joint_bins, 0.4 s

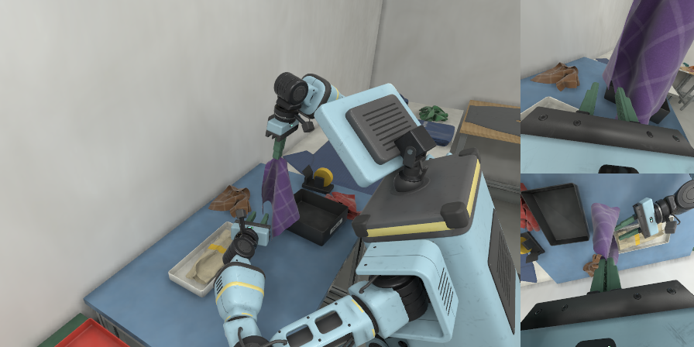R joints 152 0 -76 62 104 -111 -112, 500 30 348, 17 2 -99, 0 100 2, 2. L joints 91 55 -67 112 136 -23 -62, 532 83 135, 28 -95 -11, -96 -29 0, 31. Torso joints 362. Base. Camera 37 838 821, 47 -72 -50, -84 -54 -1

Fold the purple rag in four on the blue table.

128 128 128 128 128 128 128 7 136 124 115 133 115 150 143 72 128 128 128 128
